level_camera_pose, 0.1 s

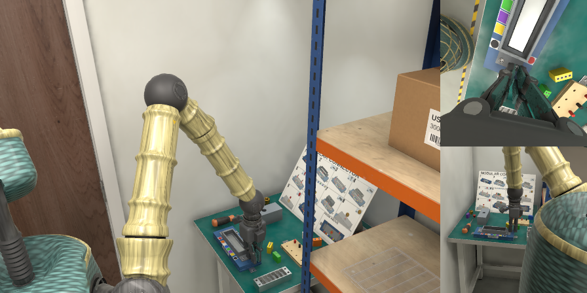R 66 962 1112, 1 100 1, 84 -1 53, 7. Camera 1009, -2 43 90, 100 6 0
R517741528501600501584499553007

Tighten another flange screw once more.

R517741528500600501579499561000
